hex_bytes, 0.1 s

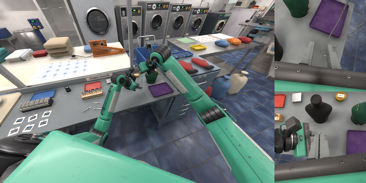R 30 339 507, -35 77 53, 84 1 54, 1. L 16 486 530, 64 65 41, 53 0 -85, 28. Camera 1456, 0 72 70, 100 0 0

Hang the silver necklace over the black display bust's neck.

7FE8047FE800800800F4E800800800800800800BFB
